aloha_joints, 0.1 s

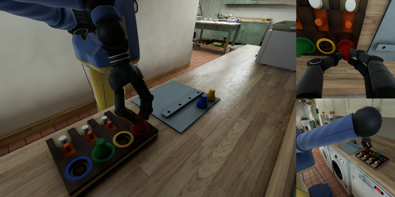R joints 121 54 -119 113 -66 0 55, 790 -331 1000, 33 7 -94, -6 100 5, 15, tips 0 -20 176, 15 19 178, -15 17 178. Torso joints 630. Camera 1089 -551 1310, -63 55 -54, 65 76 1
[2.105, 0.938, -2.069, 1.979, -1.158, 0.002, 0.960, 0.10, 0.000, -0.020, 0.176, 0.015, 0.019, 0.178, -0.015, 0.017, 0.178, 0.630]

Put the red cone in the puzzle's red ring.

[2.098, 0.939, -2.070, 1.978, -1.153, -0.004, 0.958, 0.01, 0.000, -0.010, 0.173, 0.015, 0.012, 0.175, -0.015, 0.010, 0.175, 0.630]
